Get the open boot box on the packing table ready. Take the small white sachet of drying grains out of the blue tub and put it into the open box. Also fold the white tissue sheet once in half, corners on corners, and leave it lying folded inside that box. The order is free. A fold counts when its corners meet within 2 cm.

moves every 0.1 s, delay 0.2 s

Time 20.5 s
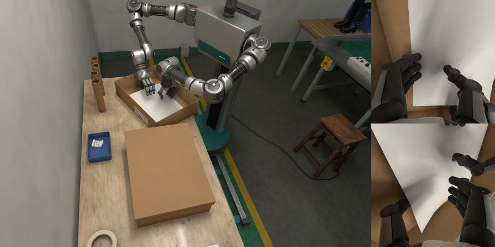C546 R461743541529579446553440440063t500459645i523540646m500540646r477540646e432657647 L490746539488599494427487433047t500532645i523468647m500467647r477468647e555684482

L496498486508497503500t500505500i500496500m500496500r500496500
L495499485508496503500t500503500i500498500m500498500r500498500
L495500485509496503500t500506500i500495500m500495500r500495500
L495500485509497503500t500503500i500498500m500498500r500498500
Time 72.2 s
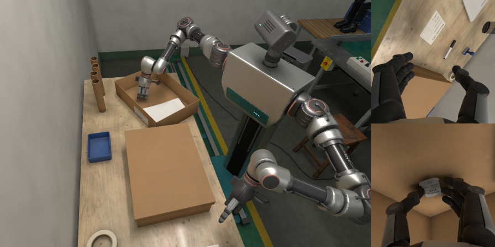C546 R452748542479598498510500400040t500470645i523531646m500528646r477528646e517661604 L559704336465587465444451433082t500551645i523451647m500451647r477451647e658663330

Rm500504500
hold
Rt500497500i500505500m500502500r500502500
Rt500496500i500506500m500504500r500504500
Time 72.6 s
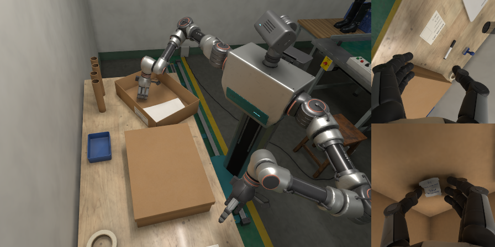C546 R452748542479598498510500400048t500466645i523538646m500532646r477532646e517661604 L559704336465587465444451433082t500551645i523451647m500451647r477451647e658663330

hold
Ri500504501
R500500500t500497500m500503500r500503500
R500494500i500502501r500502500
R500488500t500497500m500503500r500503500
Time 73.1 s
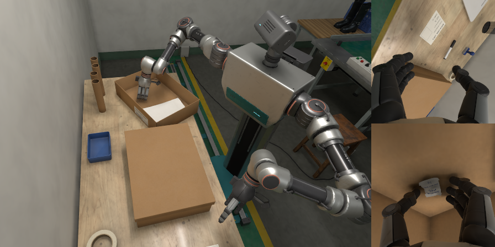C546 R452748542479598498510500400055t500463645i523541646m500536646r477536646e517661604 L559704336465587465444451433082t500551645i523451647m500451647r477451647e658663330

R500483500t500497500i500498500
R500481500t500497500m500503500r500503500
R499478500t500497500i500499500m500503500r500503500e506503503
R498474501500500501500t500497500e508503504
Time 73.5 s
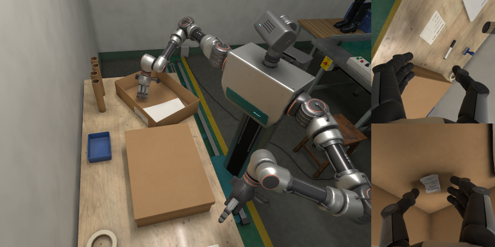C546 R452742542479598498510500400060t500460645i523542647m500538646r477539646e519661605 L559704336465587465444451433082t500551645i523451647m500451647r477451647e658663330

R498470502499500503500t500496500i500502500m500504500r500503500e511503505
R498466503499500504500t500498500i500501500m500502500e511502505
R497462504500500505500t500495500i500504500m500504500r500504500e511502505
R496459505500500506500t500498500i500502500m500502500r500502500e510502504
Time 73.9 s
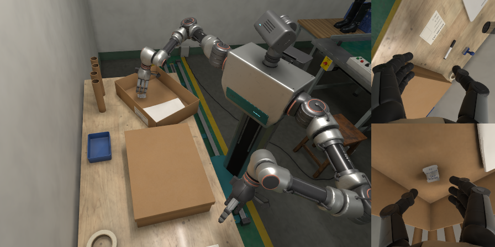C546 R451730543476597497510499400067t500457645i523542647m500542646r477541646e524662607 L559704336465587465444451433082t500551645i523451647m500451647r477451647e658663330

R495460505499501506500t500495500i500505500m500505500r500505500e508501503
R496462505499500505500t500498500i500502500m500502500r500502500e506503502
R496464504500500505500t500495500i500504500m500505500r500505500e503502501
R497468504500500505500m500503500e502502500
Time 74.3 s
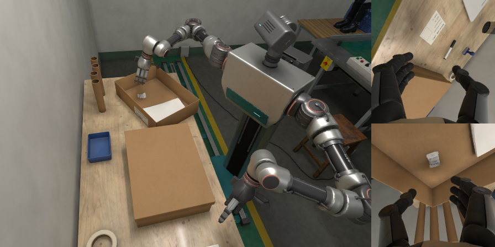C546 R449710545467594496510500400075t500453645i523546647m500546646r477546646e528664609 L559704336465587465444451433082t500551645i523451647m500451647r477451647e658664330

R498480503
hold
hold
hold
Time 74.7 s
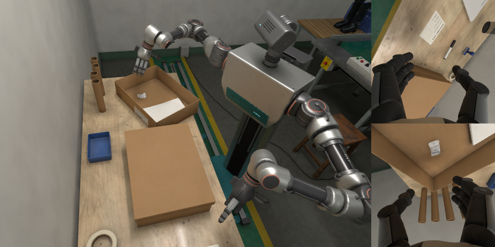C546 R448701546463593496510500401080t500450645i523548647m500548646r477549646e529664609 L559704336465587465444451433082t500551645i523451647m500451647r477451647e658663330

hold
hold
hold
hold
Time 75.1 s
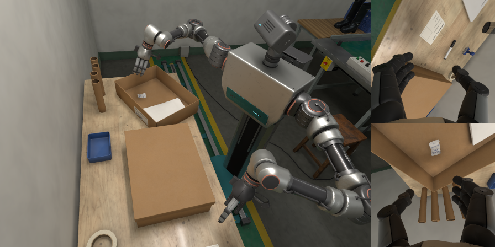C546 R448701546463593496510500400081t500450645i523548647m500548646r477549646e529664609 L559704336465587465444451433082t500551645i523451647m500451647r477451647e658663330

hold
hold
hold
hold
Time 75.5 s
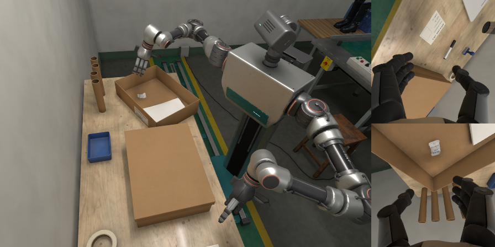C546 R448701546463593496510500400081t500450645i523548647m500548646r477549646e529664609 L559704336465587465444451433082t500551645i523451647m500451647r477451647e658663330

hold
hold
hold
hold
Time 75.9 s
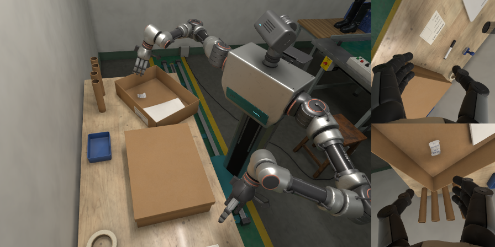C546 R448701546463593496510500400081t500450645i523548647m500548646r477549646e529664609 L559704336465587465444451433082t500551645i523451647m500451647r477451647e658663330

done
